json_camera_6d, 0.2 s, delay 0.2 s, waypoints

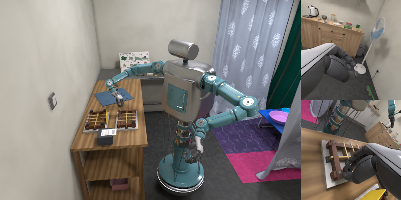R -280 50 1873, 1 88 47, 75 30 -58, 17, tips 16 28 124, 23 60 125, 6 61 125. L 194 317 1108, -75 66 -1, -39 -43 81, 13, tips 15 -33 124, 21 -61 125, 4 -61 125. Base. Camera 1020, -1 -88 -47
{"right": {"position": [-0.280, 0.050, 1.873], "rotation": [0.658, -0.360, 0.662, 0.753, 0.304, -0.583], "gripper": 0.017, "thumb": [0.016, 0.028, 0.124], "index": [0.023, 0.060, 0.125], "middle": [0.006, 0.061, 0.125]}, "left": {"position": [0.194, 0.317, 1.108], "rotation": [-0.532, -0.613, -0.584, -0.393, -0.432, 0.812], "gripper": 0.013, "thumb": [0.015, -0.033, 0.124], "index": [0.021, -0.061, 0.125], "middle": [0.004, -0.061, 0.125]}, "base": [0.000, 0.000, 0.000]}

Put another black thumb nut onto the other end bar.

{"right": {"position": [-0.282, 0.050, 1.876], "rotation": [0.668, -0.358, 0.653, 0.744, 0.307, -0.593], "gripper": 0.002, "thumb": [0.016, 0.047, 0.118], "index": [0.022, 0.051, 0.122], "middle": [0.006, 0.052, 0.121]}, "left": {"position": [0.193, 0.315, 1.110], "rotation": [-0.537, -0.611, -0.582, -0.391, -0.431, 0.813], "gripper": 0.013, "thumb": [0.015, -0.033, 0.124], "index": [0.021, -0.061, 0.125], "middle": [0.004, -0.060, 0.125]}, "base": [0.000, 0.005, -0.001]}
